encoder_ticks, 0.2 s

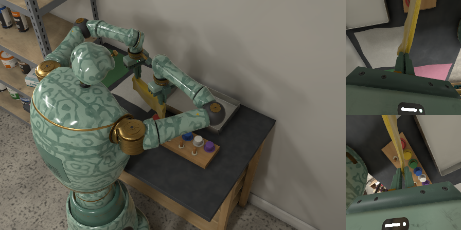R joints 98 32 -75 124 143 -128 61, 376 -104 206, 0 0 -100, 97 -24 0, 9. L joints 102 30 -81 113 139 -122 22, 422 95 205, -1 0 -100, -97 24 1, 2. Torso joints 289. Base. Camera -454 -910 1413, 49 44 -75, 67 -74 0
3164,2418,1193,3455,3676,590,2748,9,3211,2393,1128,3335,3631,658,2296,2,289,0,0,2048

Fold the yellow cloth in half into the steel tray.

3164,2418,1192,3455,3677,590,2748,5,3211,2393,1128,3335,3631,657,2296,1,289,0,0,2048
